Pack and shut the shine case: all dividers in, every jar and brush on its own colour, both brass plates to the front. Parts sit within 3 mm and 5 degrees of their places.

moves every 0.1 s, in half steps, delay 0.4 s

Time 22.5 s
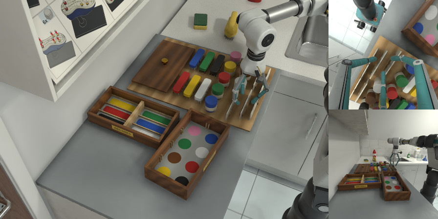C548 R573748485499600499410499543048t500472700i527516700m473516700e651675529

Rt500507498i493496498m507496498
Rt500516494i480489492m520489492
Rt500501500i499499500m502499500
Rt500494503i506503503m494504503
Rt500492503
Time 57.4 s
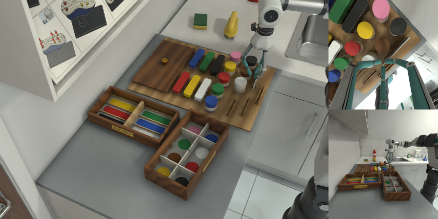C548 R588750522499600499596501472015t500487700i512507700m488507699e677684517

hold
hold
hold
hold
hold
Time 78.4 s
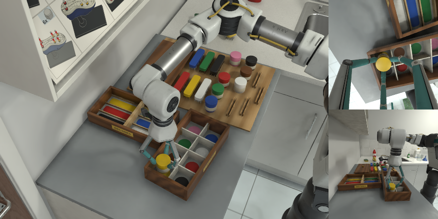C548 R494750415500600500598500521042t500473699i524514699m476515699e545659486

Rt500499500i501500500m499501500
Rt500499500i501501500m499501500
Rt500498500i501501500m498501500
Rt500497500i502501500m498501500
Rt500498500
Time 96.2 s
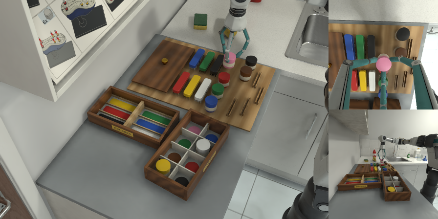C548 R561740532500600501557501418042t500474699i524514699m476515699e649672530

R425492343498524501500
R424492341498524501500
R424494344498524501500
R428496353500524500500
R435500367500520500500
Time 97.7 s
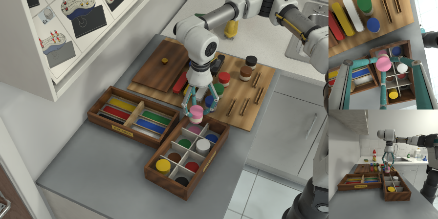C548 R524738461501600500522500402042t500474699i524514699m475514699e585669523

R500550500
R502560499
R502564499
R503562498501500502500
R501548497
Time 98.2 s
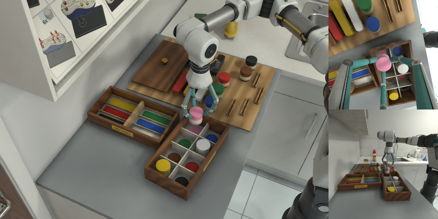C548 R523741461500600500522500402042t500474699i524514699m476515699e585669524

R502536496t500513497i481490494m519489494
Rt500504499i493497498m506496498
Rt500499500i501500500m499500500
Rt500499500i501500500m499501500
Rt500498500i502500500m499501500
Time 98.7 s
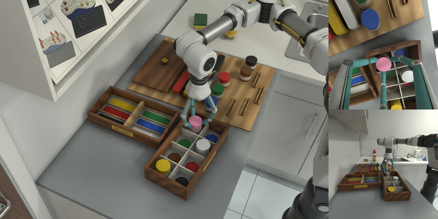C548 R523754461500600500522500402042t500474699i524514699m476515699e585675524

Rt500498500i502501500m499501500
Rt500498500m498501500
Rt500498500
Rt500498500i501501500m499500500
Rt500498500
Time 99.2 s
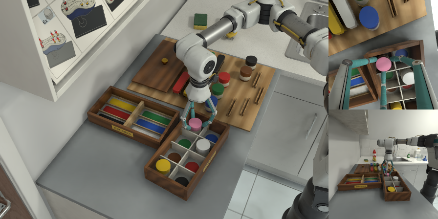C548 R524756461500600500522500402047t500471699i527515699m474516699e585676523

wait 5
R502500499
hold
hold
hold
R502488496
R503476498t500499501
R501462497
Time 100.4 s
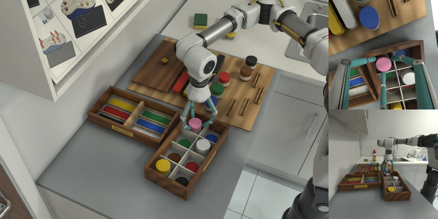C548 R524756461500600500522500402052t500468699i528516699m472517699e586676524

R504452502t500496500i503502500m497501500
R515448526500494500500t500497500
R533448555500486500500
R556466595500476500500e613482541
R573486627500468500500
R582502647500464500500
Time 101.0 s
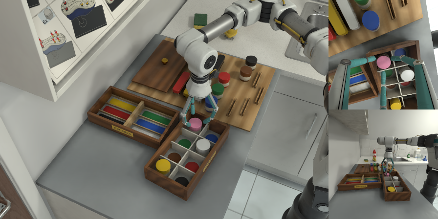C548 R524750462500600500522500402056t500465700i530517699m471517699e586674524

R588508656502462499500
R589510657502460499500
R590510654502460499500
R584510646502462499500
R576508635502466499500
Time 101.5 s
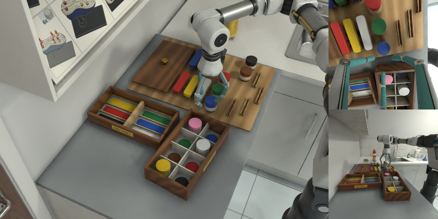C548 R536746484499600500540500408059t500464700i531518699m469518699e608672531

R561506606502474499500
R545504576502480499500
R526500541
R513498518
hold
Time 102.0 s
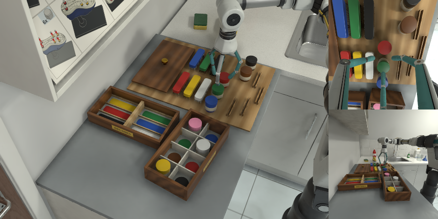C548 R553748515500600500562500422059t500464700i531518699m469518699e638673532

hold
R501498497
hold
hold
hold
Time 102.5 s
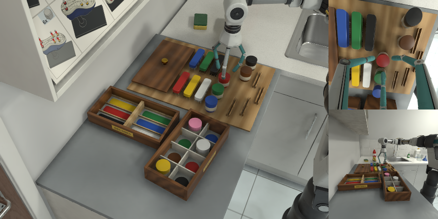C548 R558749523500600500567500426059t500464700i531518699m469518699e646673530

hold
hold
R501512497e502490499
R501526497
R501536497
R502536496
R502524496
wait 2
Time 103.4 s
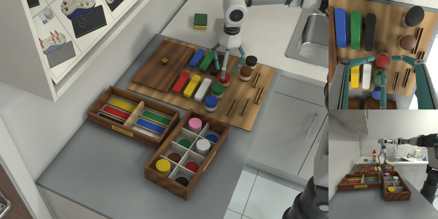C548 R557752523500600500567500426059t500464700i531518699m469518699e645672531

Rt500503500i498499500m502499500
Rt500505500i496498500m504498500
Rt500505500
Rt500506500i496497500m504498500
Rt500506500i496497500m504498500
Rt500506500i496497500m504498500
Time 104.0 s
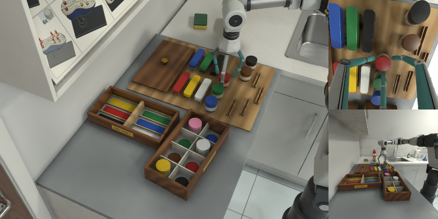C548 R557756523500600500567500426058t500465700i531518699m470517699e645673531

Rt500501500i499500500m500499500
Rt500508497i490495497m509494497
Rt500515495i481489494m519489494
Rt500521493i475485491m525485491
Rt500519495
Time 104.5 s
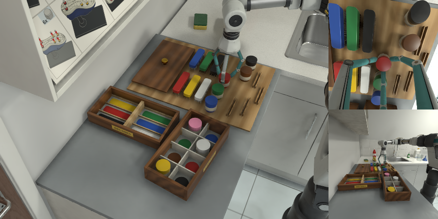C548 R557756523500600500567500426045t500473700i526515700m474515700e645673531

Rt500518495
Rm525485492
hold
hold
R501482497
R501468497
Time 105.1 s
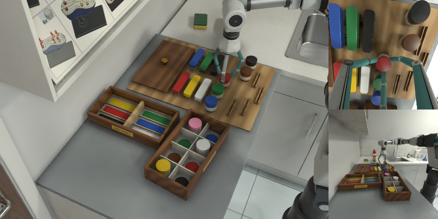C548 R557756523500600500567500426042t500475699i524514699m476515699e645673531

R501450497
R500440493
R495428475500498500500
R484422448500496500500
R467438406500494500500
R453462369500490500500
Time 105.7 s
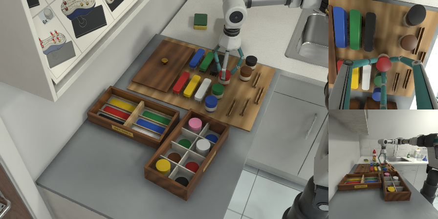C548 R557751523500600500567500426042t500475699i524514699m476515699e645672531

R445480346500488500500
R442490336500488500500e380498505
R443490333500488500500e368492499
R442492331500488500500
R442492331499488498500i475487491m524484491
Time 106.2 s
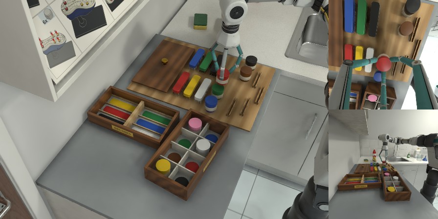C548 R551739508500600500570500429042t500475699i524514699m476515699e638671532

R443492330499488498500
R444492332498488501500
R444492332498488501500
R443494333498488501500i476486492m525486492e347492426
R443496333498488501500
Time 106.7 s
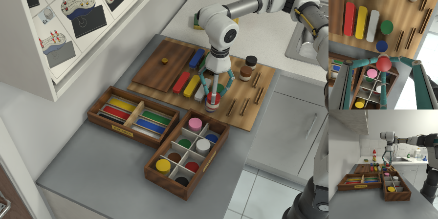C548 R539738474500600501576500435042t500475699i524515699m475515699e609670531

R447500342498488501500
R453504358498490501500
R463504387500492500500
R473502419498494501500
R486498451
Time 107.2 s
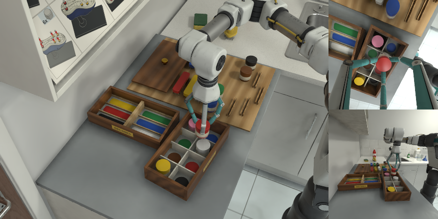C548 R526737440500600501582500442042t500475699i524515699m475515699e574669517

Rt500517496m526485491
hold
hold
hold
hold
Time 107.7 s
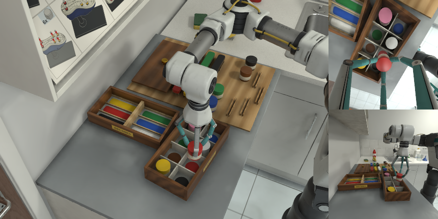C548 R519738421501600500584500446042t500475699i524515699m475515699e556670502

R499514498
R497532499
R498552501
R500562500
R502564499
R502562496
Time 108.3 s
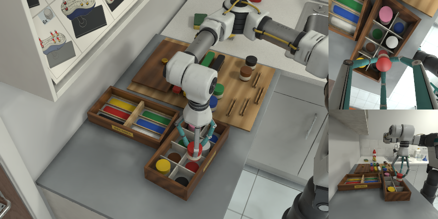C548 R519739421500600500584500446042t500474699i524514699m475515699e555670501

R502550496501500502500
R502536496t500513497i481490495m520489494
R502520496t500504499i494497498m507496498
Rt500499500i501500500m499500500
Rt500499500i501501500m499501500
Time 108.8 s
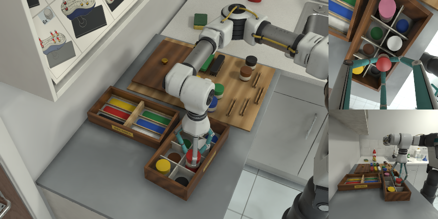C548 R519751421500600500584500446042t500474699i524514699m475515699e556676501

Rt500498500i501501500m499501500
Rt500498500i501501500m498501500
Rt500497500i502501500m498501500
Rt500498500
Rt500498500
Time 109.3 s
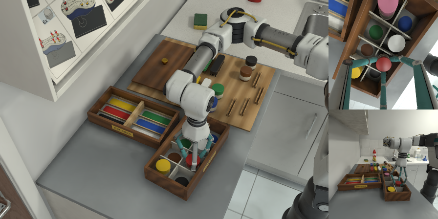C548 R519756421500600500584500446046t500472699i526515699m474516699e555679501

Rt500498500m500499500
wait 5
R502498499
hold
hold
hold
R503488498
R503478498
R502464496
R503454501t500496500i503501500m497502500e503470508
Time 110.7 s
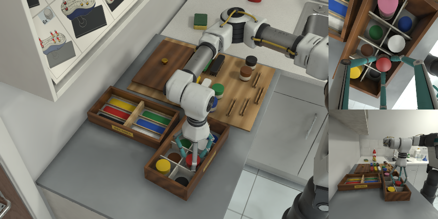C548 R519756421500600500584500446052t500468699i528517699m472516699e556679501

R509446520500504500500
R519446552502510499500
R534462591500516500500
R546482623500522500500
R554498645500526500500
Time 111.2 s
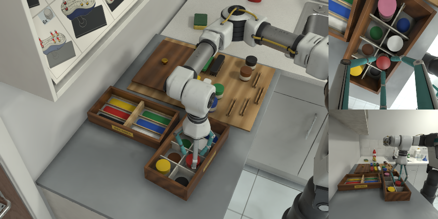C548 R519751421499600500584500446054t500467699i528517699m471516699e556676502

R557504653499528498500
R558506654501528497500e656500582
R557506653502528499500e659498568
R557506653502528499500e664494557
R557506653502528499500
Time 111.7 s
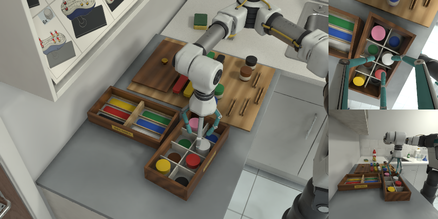C548 R526745440499600500578501437059t500464699i530517699m469518699e572673516

R556506655502528499500
R555506654502528499500
R552508642502526499500
R548508625503522501500
R538506598503518501500
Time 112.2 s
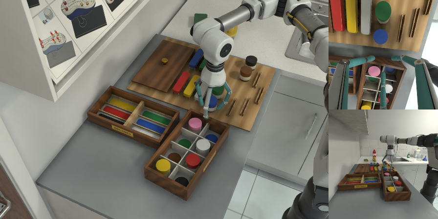C548 R537747472500600500563500423059t500464699i530517699m469518699e604673530

R526504569503512501500
R515500539500508500500
R507498517
hold
hold
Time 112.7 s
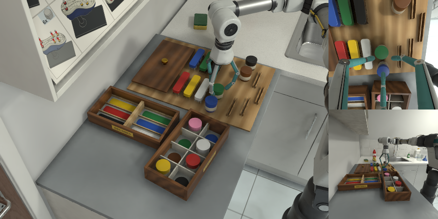C548 R547749501500600500549500413059t500464699i530517699m469518699e630673532

hold
R502512496
R502526496502500499500
R502536496
R502534496
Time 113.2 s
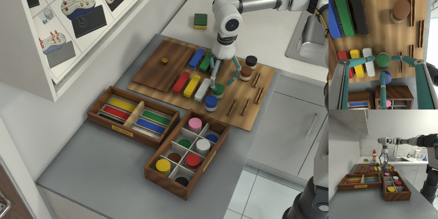C548 R549749506500600500546500411059t500464699i530517699m469518699e634673532

R501524497
hold
hold
Rt500502500i498499500m502499500
Rt500504500i496498500m504498500
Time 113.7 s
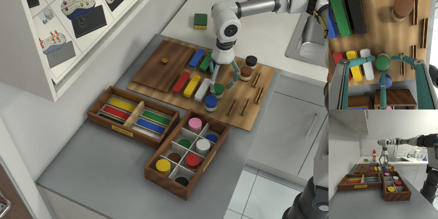C548 R549755506501600500546500411059t500464699i530517699m469518699e633674532

Rt500504500
Rt500504500i496498500m504498500
Rt500504500i496498500m504498500
Rt500504500i496498500m504498500
Rt500504500i496498500m504498500
Ri496497499m504497499
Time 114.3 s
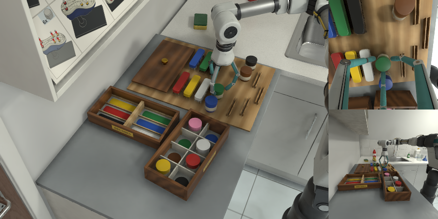C548 R549756506501600500546500411052t500467699i527516699m472516699e633674532

Rt500510497i487492496m514492496
Rt500517495i478487492m523487492
Rt500519494i476486491m524486491
Rm524485492
Rt500517495i476487492
hold
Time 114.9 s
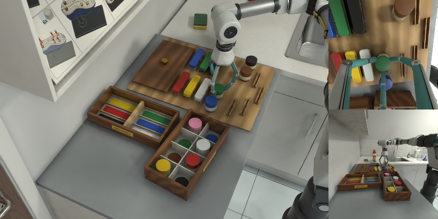C548 R549756506500600500546500411043t500472699i524514699m476515699e633674532

hold
R502482496
R502468496
R501450497
R501440494
R492428481500504500500e494486502
R481422462500508500500e472484502
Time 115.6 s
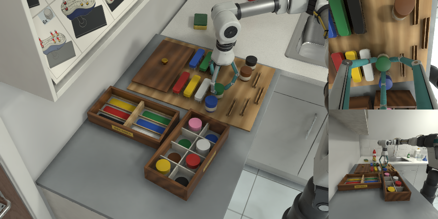C548 R549755506500600500546500411042t500473698i523514699m476515699e633674532

R460436428500516500500e433482502
R442456394500524500500
R428474372500530500500
R423482361500534500500
R422488359500534500500
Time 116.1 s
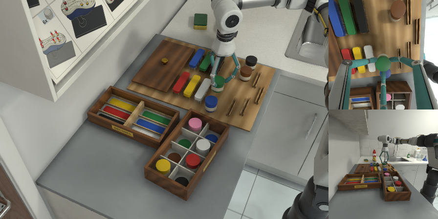C548 R547742503500600500543500410042t500473698i523514699m476515699e632672532

R424492358500534500500
R422496359500534500500e356498454
R423498361500534500500e363494446
R430500371498532501500t500516496i475488492
R440502386498528501500
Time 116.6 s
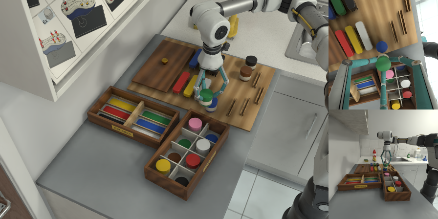C548 R532737477500600501523500403042t500473698i523514699m476515699e606670530

R454502413499522503500
R468502437501514502500
R482500464i477487492m526486491
R492498481498504501500
hold
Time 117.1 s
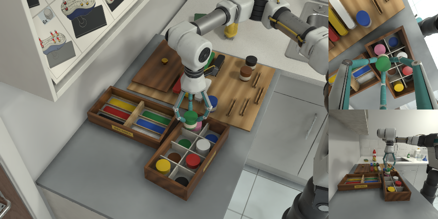C548 R517738451501600500501500400042t500473698i522514699m475514699e577669519

hold
hold
R503514498
R503530498
R504550499
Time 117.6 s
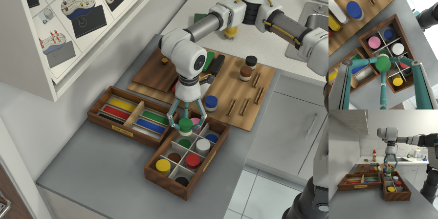C548 R514738446500600500495500400042t500473698i523514699m476515699e569670514

R503560498
R503566498
R502562496
R501550497
R501536497t500512497i482490494m519489494
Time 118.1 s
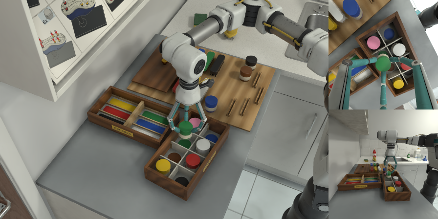C548 R514744446500600500496500400042t500473698i523514699m476515699e570672514

Rt500504499i494497498m507496498
R503508498t500499500i501500500m499500500
Rt500499500i501501500m499501500
Rt500498500i501501500m499501500
Ri501501500m499501500
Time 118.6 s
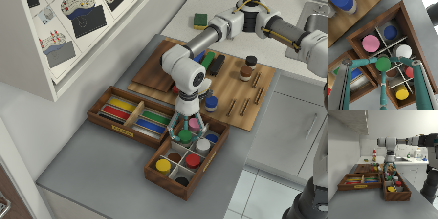C548 R514755446500600500496500400042t500473698i523514699m475515699e570678514

Rt500499500
hold
Rt500499500i502501500m499500500
Rt500498500
Rt500498501i502501500
Rm499500500
Rt500499501
R501492497
R501482497
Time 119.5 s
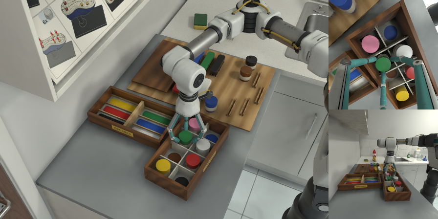C548 R514756446500600500496500400051t500469698i527516699m472516699e570678514

R501470497i501500501
R502458496
R511450509t500497500i503501500m497502500
R528444529e537470525
R552454564
R579472596
R595492619
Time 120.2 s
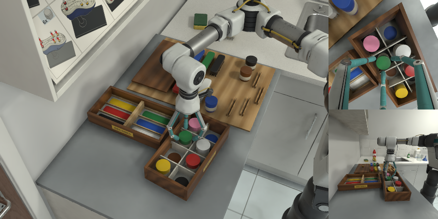C548 R514752446500600500496500400053t500467700i529517700m472516699e570677514

R605502631
R608506635502500499500
R608506635
R608504632
R608504632
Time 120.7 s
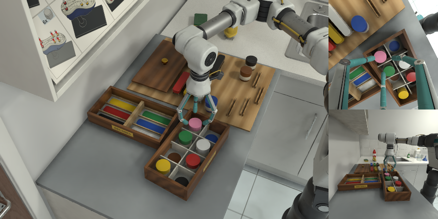C548 R525745460500600500496500400059t500464700i531518699m469518699e586673524

R607504633
R608506635
R608506635
R608506635
R604504630e636492462
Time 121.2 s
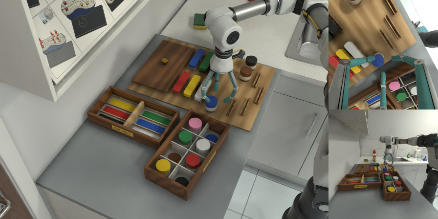C548 R547746488500600500496500400059t500464700i531518699m469518699e623673533

R599504621e616496461
R582504601
R562502576
R540502548
hold
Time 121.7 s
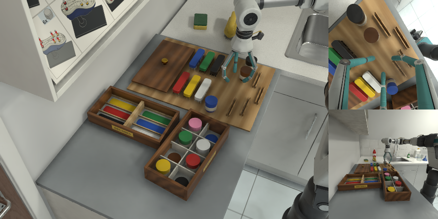C548 R569748516500600500496500400059t500464700i531518699m469518699e657671528

hold
R503496501
hold
hold
R501498497
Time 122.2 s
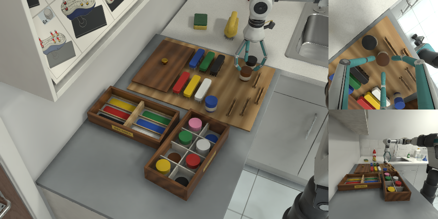C548 R581749532500600500496500400059t500464700i531518699m469518699e669671522

hold
hold
R499498496
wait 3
R501512497
R502526496
R502536496
R502534496
R501522497
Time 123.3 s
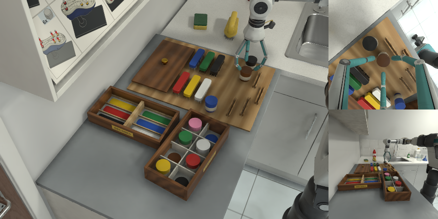C548 R581749532500600500496500400059t500464700i531518699m469518699e669670522

R501510497
hold
Rt500503500i498499500m502499500
Rt500505500i496498500m504498500
Rt500505500
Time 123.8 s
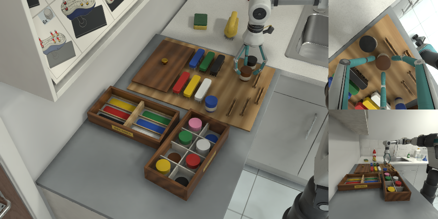C548 R581755532500600500496500400059t500464700i531518699m469518699e669670523

Rt500505500i496498500m504498500
Rt500505500i496498500m504498500
Rt500505500i496498500m504498500
Rt500501500i501500500m504497500
Rt500505499i494496499m505496499
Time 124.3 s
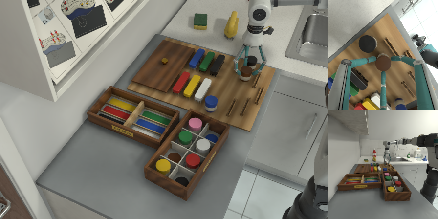C548 R581756532500600500496500400051t500469700i528516699m472516699e669670523

Rt500513496i485491495m514491495
Rt500520494i475486492m522487492
Rt500520494i475485492m524486492
Ri476485491
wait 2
R501484497
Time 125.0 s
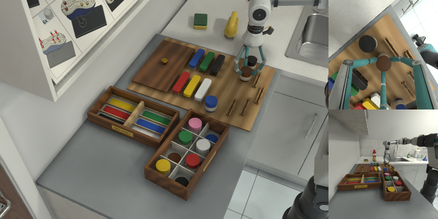C548 R581756532500600500496500400043t500474699i525515699m476514699e669670523

R501468497
R501450497
R498440494
R485434474
R464434447e471506515
R436450411e439508528
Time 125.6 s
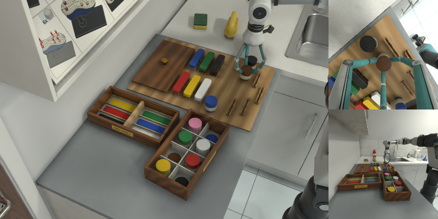C548 R581753532500600500496500400042t500474699i524515699m476514699e669670523

R414468382t500518495i476484492m524487492e409508536
R400482362
R395488356
R393490353
R395490351
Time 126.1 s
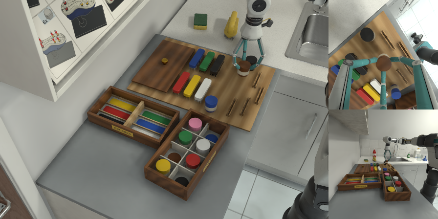C548 R574742523500600500496500400042t500474699i524515699m476514699e665671524

R395488351
R396490353e327500496
R396490353e324494481
R394490354e322490465
R393488353
